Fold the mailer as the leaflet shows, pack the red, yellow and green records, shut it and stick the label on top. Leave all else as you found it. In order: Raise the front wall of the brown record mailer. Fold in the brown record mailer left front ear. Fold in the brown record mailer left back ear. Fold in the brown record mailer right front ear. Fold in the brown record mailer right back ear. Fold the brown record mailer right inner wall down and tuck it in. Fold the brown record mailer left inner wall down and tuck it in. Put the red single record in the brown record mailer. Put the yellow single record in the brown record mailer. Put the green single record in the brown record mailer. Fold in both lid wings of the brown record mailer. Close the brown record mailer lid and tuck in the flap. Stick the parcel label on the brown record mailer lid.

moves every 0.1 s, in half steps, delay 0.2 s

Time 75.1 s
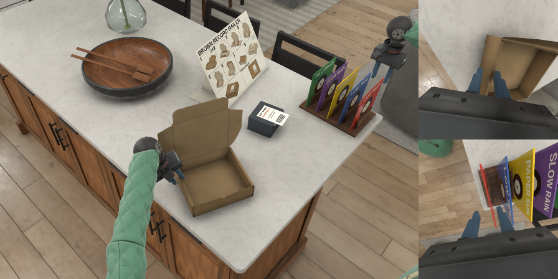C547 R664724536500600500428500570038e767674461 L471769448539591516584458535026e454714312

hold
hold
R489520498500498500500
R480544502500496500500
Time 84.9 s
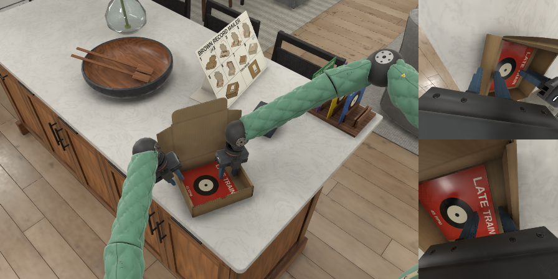C547 R514779461487599495591514538044e637671481 L470769448539591516584458535026e454713312

R508452498
R517408499e512464500
R533392507500490500500e528454504
R550410518501478498494
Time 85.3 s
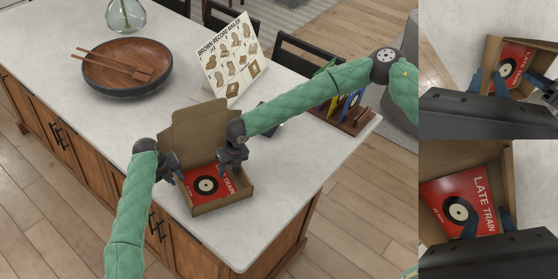C547 R516770461487599495591514538044e640665482 L470769448539591516584458535026e454713311

R568436538503470499500
R582456557503464499500e573502520
R589470566503462499500e578506519
R587472565503462499500e571506515
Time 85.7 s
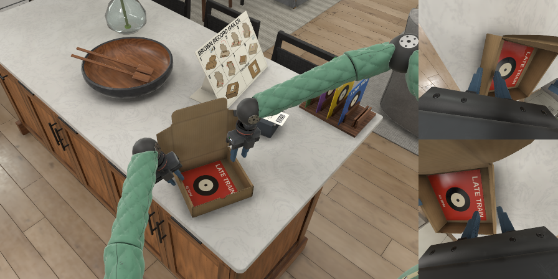C547 R529756468488599494582513556038e655659485 L470769448539591516584458535026e454713312

R587472565504462498500e572512513
R587472565504460498500e572512510
R590472567503460499500e573512508
R590472567503462499500e568510505
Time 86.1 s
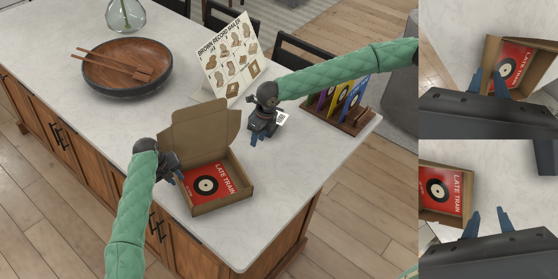C547 R546750482491599494563511577038e674658487 L470769448539591516584458535026e454713311

R589472569504462498500e564510503
R587474568504460498500e561512501
R587472568503462499500e558510499
R587472568503462499500e559512497
